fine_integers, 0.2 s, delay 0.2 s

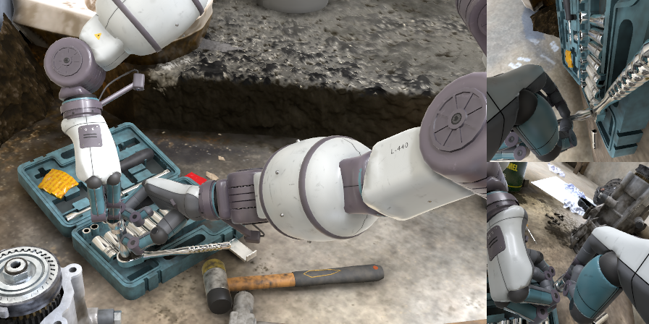R 844 80 137, -7 10 -99, -15 98 11, 0, tips 30 55 100, 26 60 154, 8 54 93. L 837 79 89, 80 38 -46, -48 87 -12, 0, tips 25 -46 133, 27 -69 136, 9 -56 79. Camera 699 934 856, -7 -81 -58, -100 6 3
84427,7951,13730,2334,-30701,-1651,0,2971,5467,9990,2574,5998,15370,842,5448,9282,83750,7881,8909,-5832,19688,1860,0,2495,-4568,13343,2722,-6856,13611,862,-5567,7874

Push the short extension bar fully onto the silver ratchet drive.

83986,7705,12301,2323,-30746,-1583,0,2971,5515,9984,2506,6031,15414,835,5441,9305,83669,7779,8957,-5842,19710,1836,0,2547,-5389,12910,2926,-5903,13038,859,-5568,7941
